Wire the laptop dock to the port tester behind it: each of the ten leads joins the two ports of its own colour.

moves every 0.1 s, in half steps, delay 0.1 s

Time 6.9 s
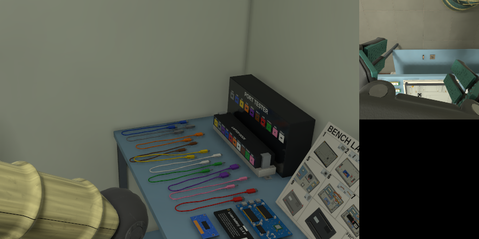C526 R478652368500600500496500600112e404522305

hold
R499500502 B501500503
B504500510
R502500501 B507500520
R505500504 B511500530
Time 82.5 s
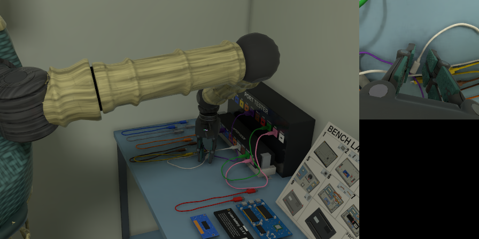C526 R529707595499600499404500530025e544580498

R500498503500512500500
R499500502
R499500502
hold
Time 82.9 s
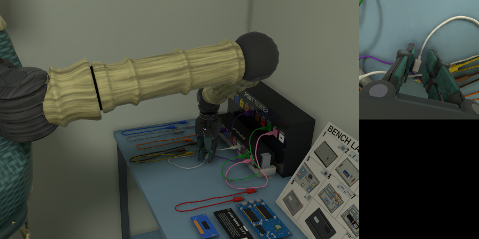C526 R529706596500600499408500539025e544580499

R500498500500500500490
R498498499500500500490
R498500499500500500490
R499500502500500500493
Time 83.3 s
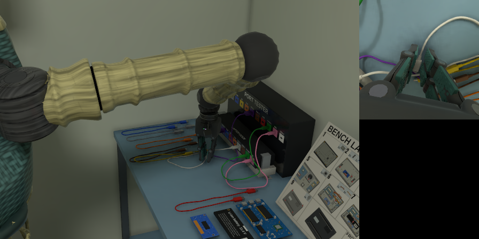C526 R529706596500600499408500539014e544580499

R499500502500500500493
R500500500500500500494
R498500499500500500494
hold
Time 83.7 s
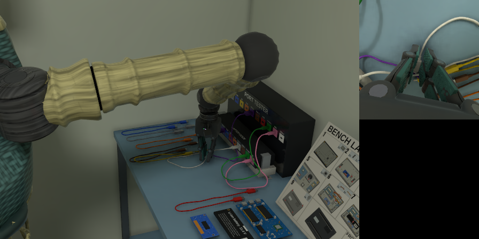C526 R529706596500600499408500539012e544580499

R498498499
R497496485
R494494468
R490494437
R487492415
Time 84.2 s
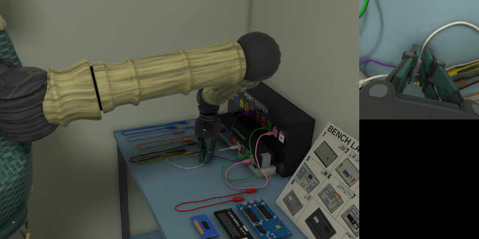C526 R529706592500600499408500539012e545579496

R488482417
R490466437e511484433
R496432466e505472444
R501400488498502499500e500458454
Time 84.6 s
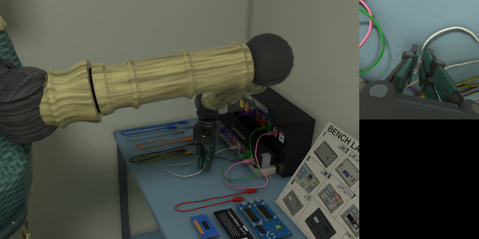C526 R526702576500600500408500539012e548575480

R517382498498510499500e497454458
R535384497497520500500
R563404493499532502500
R589430490500544500500
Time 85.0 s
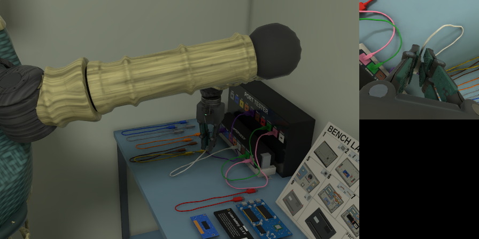C526 R530679574500600500411500546012e548566469

R605460487498552499500
R611480487498556499500
R613488488500556500500
R610490488500554500500
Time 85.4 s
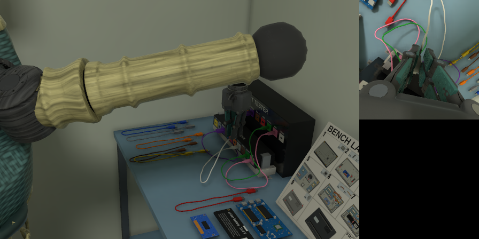C526 R551669571499600499434500575012e548564461

R602502492498548499500
R591516499500538497500
R565522504500522497500
R535522507
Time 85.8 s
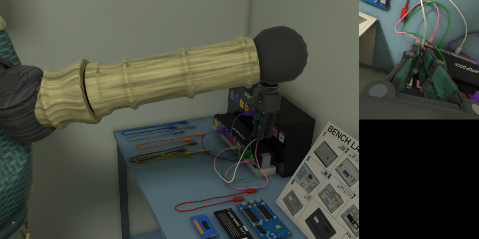C526 R574670569499600499464500593012e548566462

R514512505
hold
hold
hold
